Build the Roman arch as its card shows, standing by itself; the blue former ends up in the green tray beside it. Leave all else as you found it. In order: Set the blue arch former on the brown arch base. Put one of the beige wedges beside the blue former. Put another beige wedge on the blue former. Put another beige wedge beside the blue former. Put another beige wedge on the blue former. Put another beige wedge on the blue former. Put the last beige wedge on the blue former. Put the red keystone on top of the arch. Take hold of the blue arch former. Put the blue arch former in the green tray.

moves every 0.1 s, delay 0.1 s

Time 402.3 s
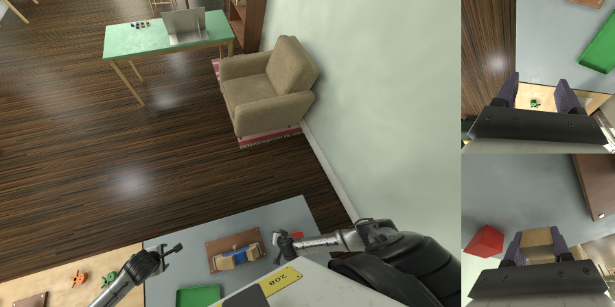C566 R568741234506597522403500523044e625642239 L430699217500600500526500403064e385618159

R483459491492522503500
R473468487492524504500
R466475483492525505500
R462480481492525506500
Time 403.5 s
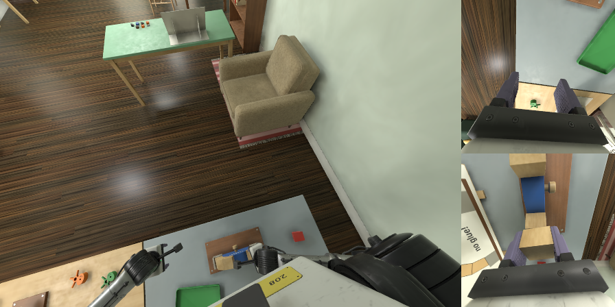C566 R524711214483598494470500595044e611650212 L430699217500600500526500403064e385618159

R488514494
R496510499
hold
hold
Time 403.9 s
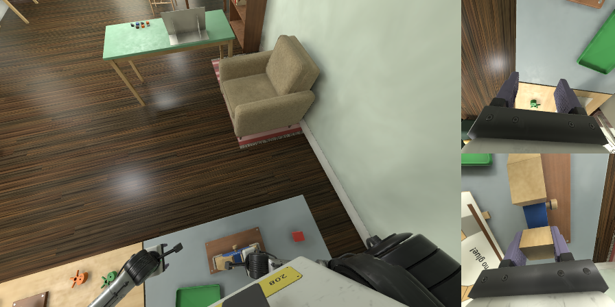C566 R519716212481598495474500597044e607651210 L430699217500600500526500403064e385618159

hold
R500504500
R500508500
R500510500
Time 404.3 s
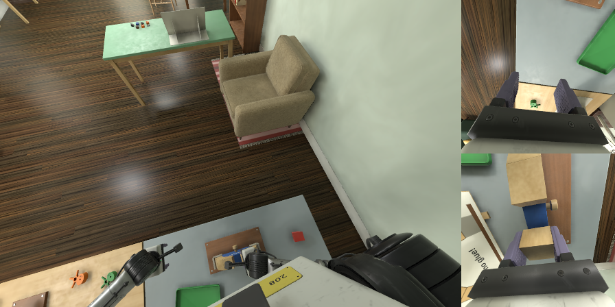C566 R519718212481598495474500596044e607651210 L430699217500600500526500403064e385618159

R500510500
R500508500
R500505500500500501521
R500502500
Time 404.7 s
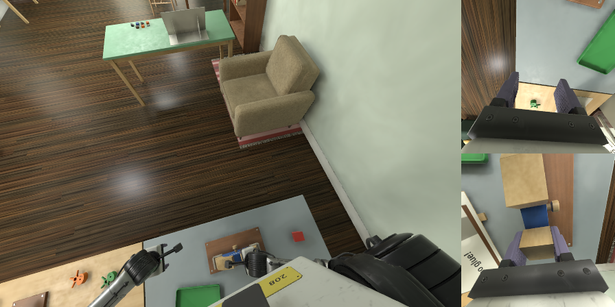C566 R519721211481598495474500596044e606652211 L430699217500600500526500403064e385618159

hold
hold
hold
hold
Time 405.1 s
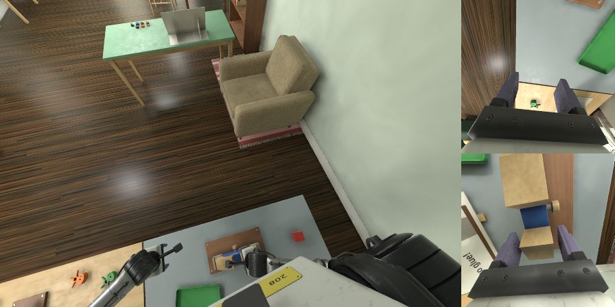C566 R519721211480598495474500596065e606652211 L430699217500600500526500403064e385618159

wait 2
R503487501
R508475504
R522477515500498498500
R535487528501496497500
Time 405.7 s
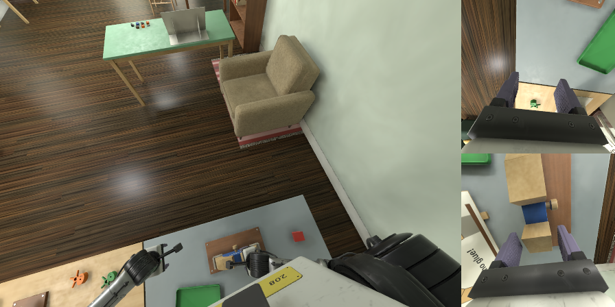C566 R521714213480598494473500596065e612650213 L430699217500600500526500403064e385618159

R543496538501494496500
R546502541501492495500
R546505541502492495500
R547506541503492494500
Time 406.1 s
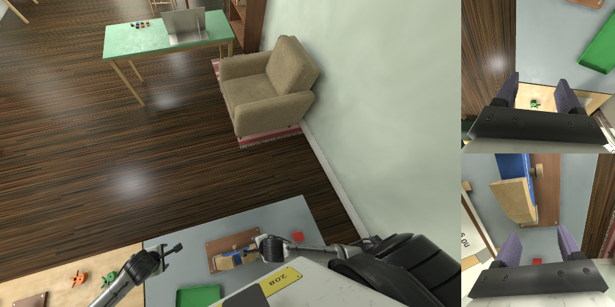C566 R540713229487599495464500593065e626642228 L430699217500600500526500403064e384618159

R547507540503491494500
R546508541502491495500
R545511541502492495500
R543512538503493495500
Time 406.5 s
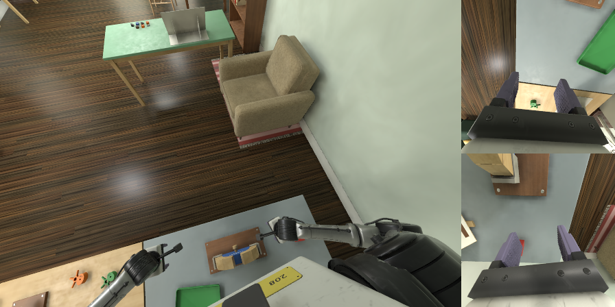C566 R560716246495600497452500588065e636632242 L430699217500600500526500403064e384618159

R535513531502494496500
R527513524501496498500
R518511516
R511508509
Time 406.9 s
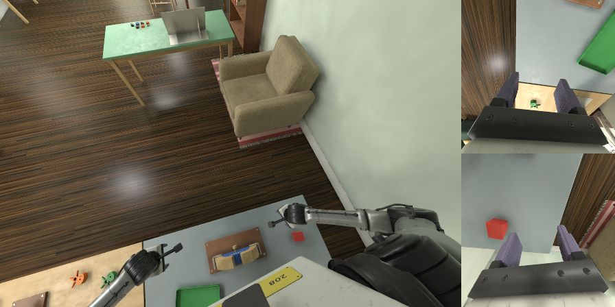C566 R573721258500600499446500584065e639627248 L430699217500600500526500403064e384618159

R504504504
R501501502
hold
hold
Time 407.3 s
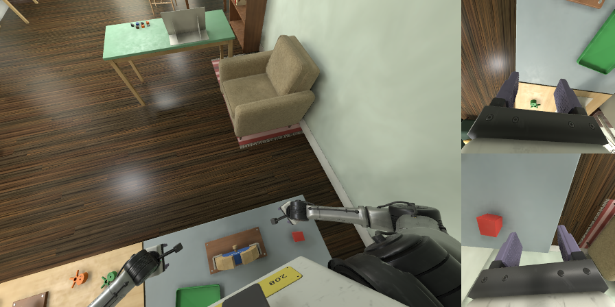C566 R576723260500600499446500584065e639627249 L430699217500600500526500403064e385618159

B500500499
B500500491
B500500477
B500500461
B500500447
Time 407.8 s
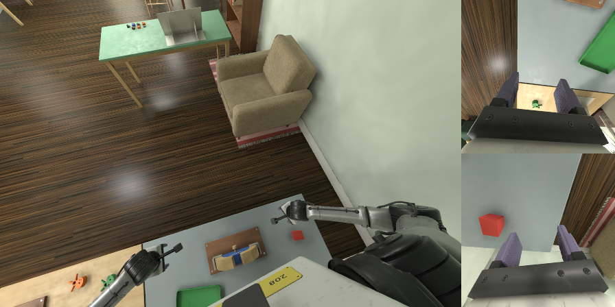C566 R576722259500600499448500585065e640626244 L429698219500600500524500403064e382617164

B500500437
B500500432
B500500431
B500500434
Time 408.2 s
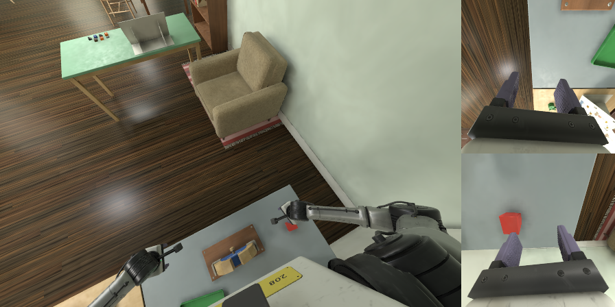C566 R578721258500600499450500587065e642624240 L430697222500600500521500402064e381616170

B500500441
B500500453
B500500467
B500500484
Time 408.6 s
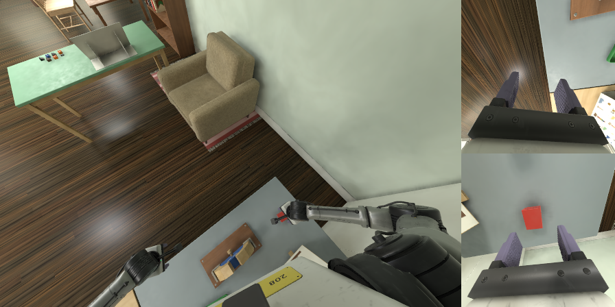C566 R578722257500600499447500585065e642625244 L432698215500600500525500403064e386617158

hold
hold
R502508498500501500500 B500500499
R503517497
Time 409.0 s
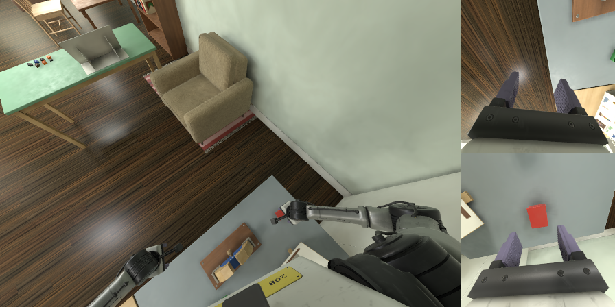C566 R571723257500600500446500584065e634626245 L424699214500600500525500403064e379618156

R502520496500502500500
R500518498
R500514499
R500509500
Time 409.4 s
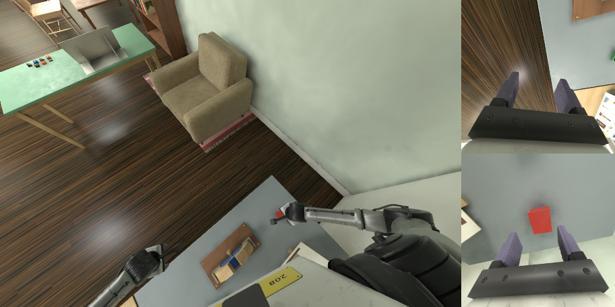C566 R572731256500600500448500586065e631631243 L424699214500600500525500403064e379618156

hold
R501501500
hold
hold
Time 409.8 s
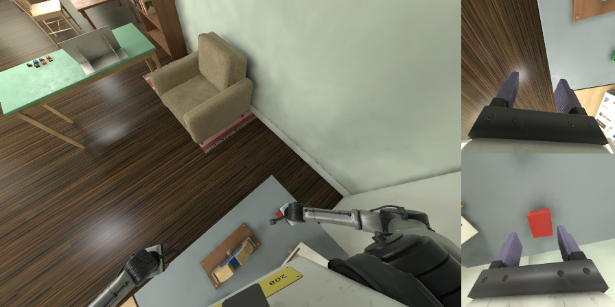C566 R572733256500600500448500586065e630631243 L425699215500600500525500403064e379618156

hold
R498510502500499500500
R496521504500498500500
R496529503
R499530501500500500460
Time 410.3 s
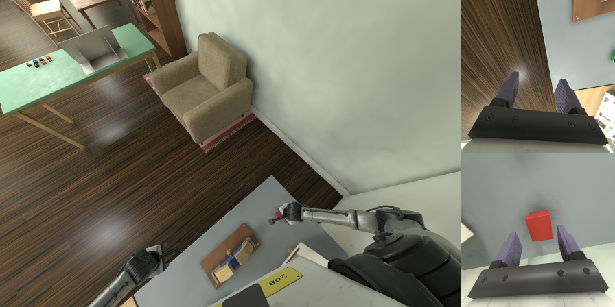C566 R571737256500600500447500585065e628634242 L425699215500600500525500403064e379618156

R500524500500500500460
R500515500500500500460
R500507500
R501502500500500500460
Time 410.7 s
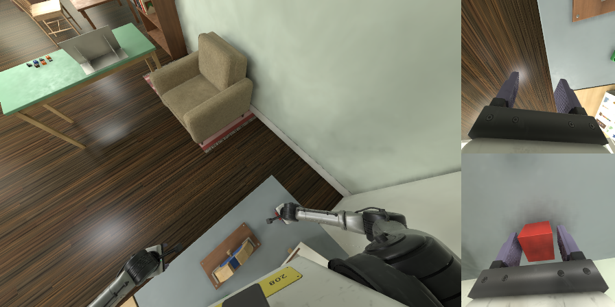C566 R571748257500600499447500585059e622639242 L424699215500600500525500403064e379618156

R500500500500500500460
R500500500500500500490
R500500500500500500490
R500500500500500500490
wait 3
R497487498
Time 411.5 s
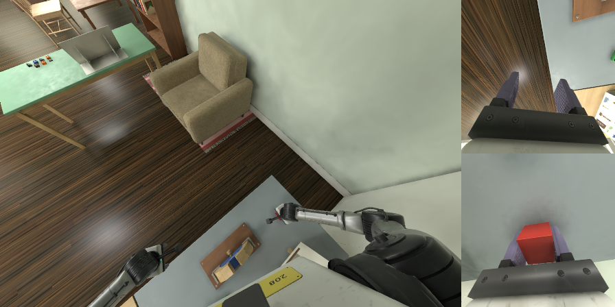C566 R571748257500600499447500585044e622640242 L425699215500600500525500403064e379618156

R493473494
R486461488
R476456481500499500500
R466458473
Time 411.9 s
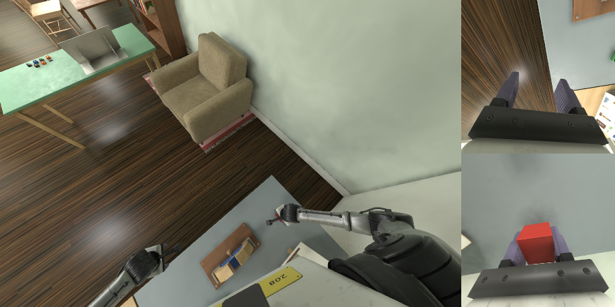C566 R568738254500600500447500585044e626636241 L425699215500600500525500403064e379618156

R460463469500498500500
R457467466
R456469465500498500500
R455471464500497500500
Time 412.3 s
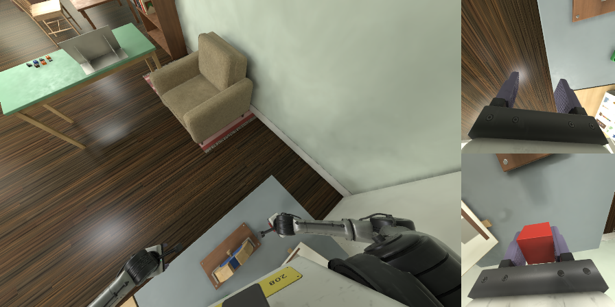C566 R549720240500600500445500583044e622640234 L425699215500600500525500403064e379618156

R455472464500497500500
R455472465500498500500
R455473465500498500500
R455474464500498500500
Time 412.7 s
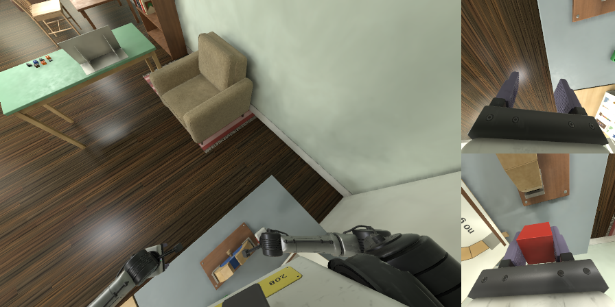C566 R532709227500600500442500581044e613647227 L425699215500600500525500403064e379618156

R454475463499498500500
R454478463499498500500
R455486465500498500500
R465505472500498501500
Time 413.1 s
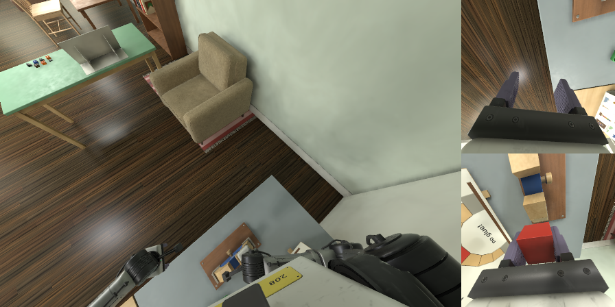C566 R510698209500600499439500579044e589657213 L424699215500600500525500403064e379618156

R476523481
R490527491
R497522498
R501512501500500500500
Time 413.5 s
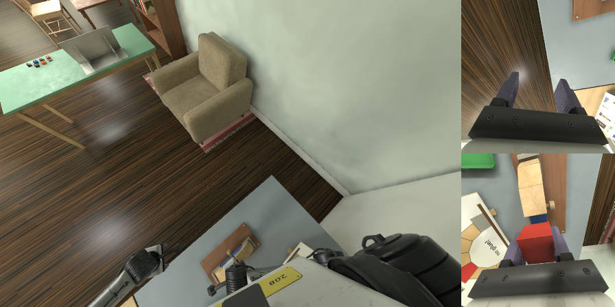C566 R501705202499600499438500578044e583658211 L424699215500600500525500403064e379618156

R501504501
hold
hold
R500505500
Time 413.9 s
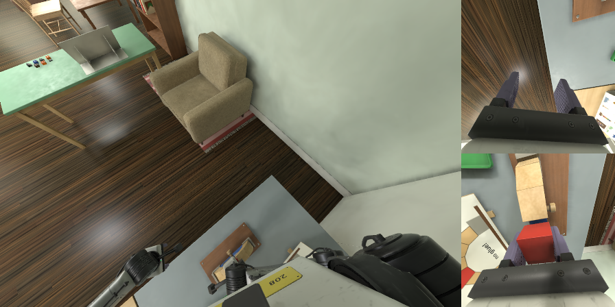C566 R501708202499600499438500578044e583658211 L425699215500600500525500403064e379618156

R500511500
R500515500
R500517500
R500513500
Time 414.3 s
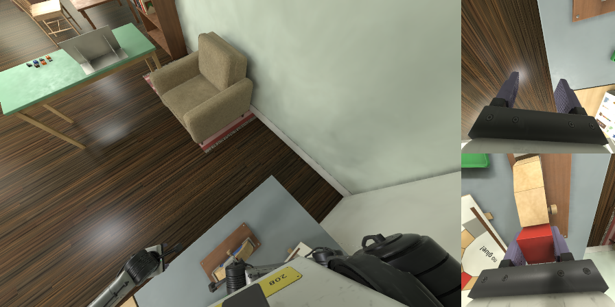C566 R501713202500600500438500578044e583658211 L424699215500600500525500403064e379618156

R500508500500500500521
hold
hold
R500500500
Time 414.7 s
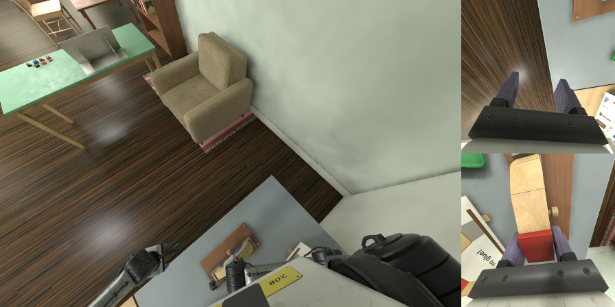C566 R501716202500600500438500578058e582659212 L424699215500600500525500403064e379618156

hold
hold
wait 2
R500486500 L513507502500503499484
R500474500500502500500 L528514504500506497500
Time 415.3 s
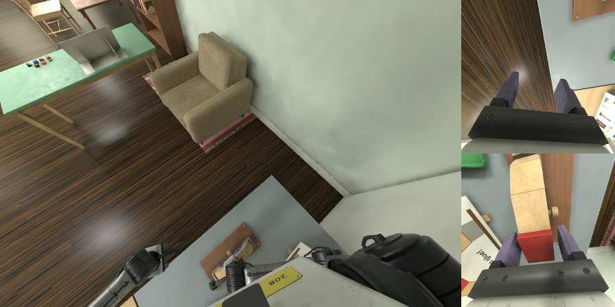C566 R501716202500600500438500578065e582658212 L425699215500600500525500403064e380619157

R501473501500510500500 L539518506501513492500
R500479501500519500500 L541520505502519489500
R498485501500524500500 L540519505501522487500
R497491503500526500474 L541519504500523486500
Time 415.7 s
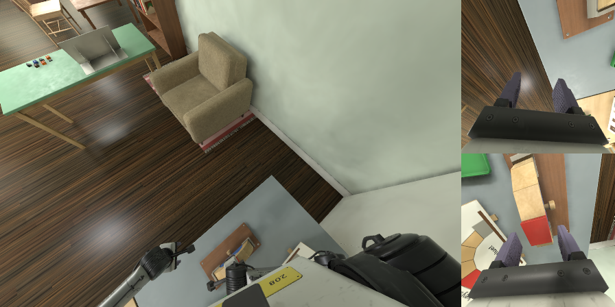C566 R501706203499600500450500587065e583657207 L439706216510599500507499400053e385627160

R496495505500528500500 L540518504499523486500
R495497506500528500500 L539518503497523486500
R495498506500527500500 L539518503496523487500
R495498506500527500500 L539518503495523487500
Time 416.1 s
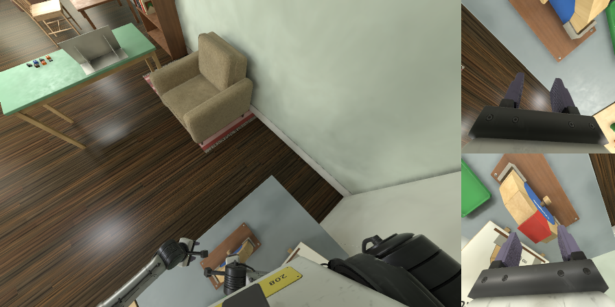C566 R500703204499600499489501599065e582655198 L456714218529595491472499404048e391636169

R495499506500527500500 L538518502494523487500
R495500506501527499500 L537518502493523488500
R495500506500528499500 L537518502493523489500
R495500506500528500500 L537519501492522491500
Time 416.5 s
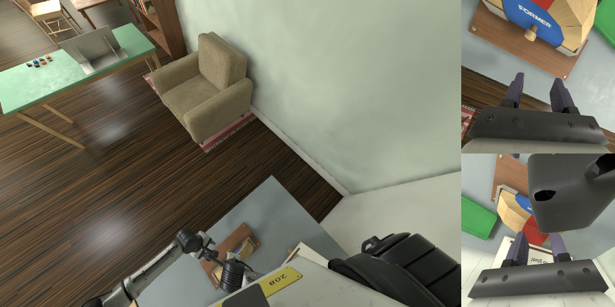C566 R497702208500600500534500594039e576652187 L475723219540586468438499422048e404647187

R496501506500527500500 L534519499493517493500
R496501506500525500500 L530518498496511496500
R495501506500521500500 L519516496498505498500
R495501505500517500500 L509512494
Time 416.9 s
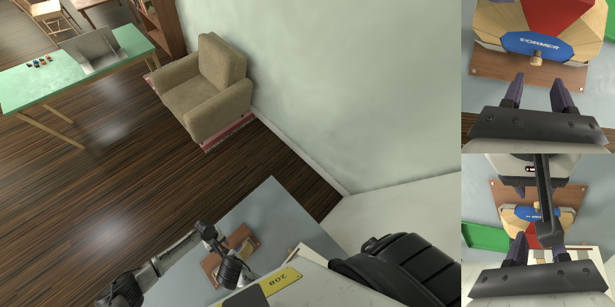C566 R496703210500600499568501574039e571649180 L489731218538579452422500438048e418653196

R495501505501512500500 L502506496
R496500504501507500500
R498500503 L500500500
L500500500
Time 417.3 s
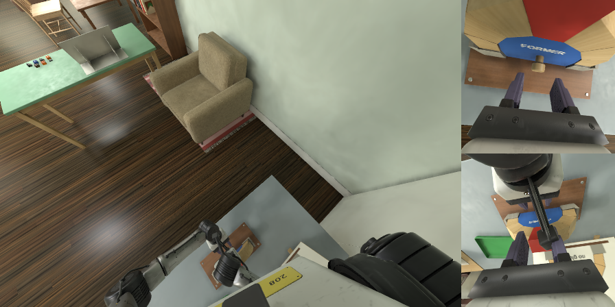C566 R494703212500600500578500563039e568648178 L490734217539578451422500438048e419654196

hold
hold
R500511500 L504508495
R500522499 L508517489
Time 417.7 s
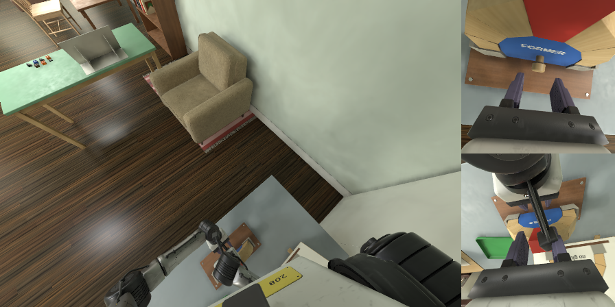C566 R494705212500600500578500562039e568648178 L490735216539578452422500438048e420654195

R501527499 L512523485
R501526499 L512524486501500500460
R502520499 L509519489501500500460
R503512497 L506512492500500501460
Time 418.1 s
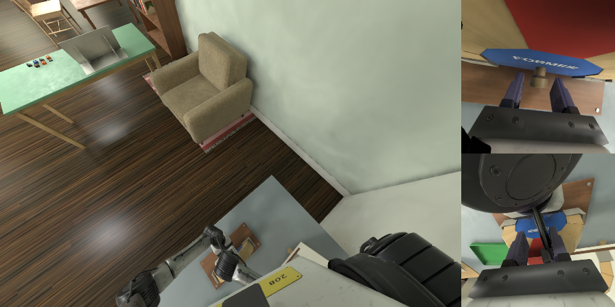C566 R494716212500600500578500562039e567650181 L495744210539579452422500438045e427657193

R502506497 L503506496500500501460
R502502498 L501502499500500500464
hold
hold
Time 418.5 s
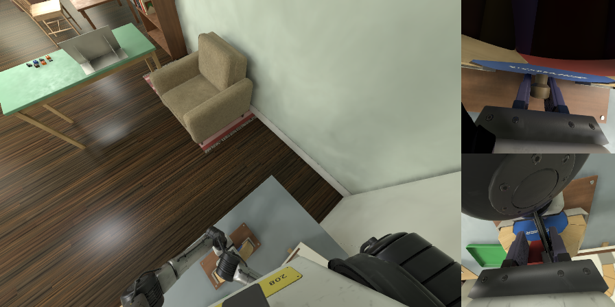C566 R495717211500600500578500562039e568650181 L496746209539579452422500438025e428657193

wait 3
L496500503
L493500507
L489501512
R499500500 L487501514
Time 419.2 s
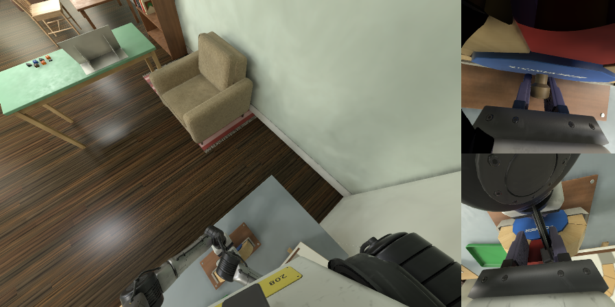C566 R495717211500600500578500562039e568650181 L494746212539578452422500437025e428657195

L487501515
L486501515
L487500515
L488500514
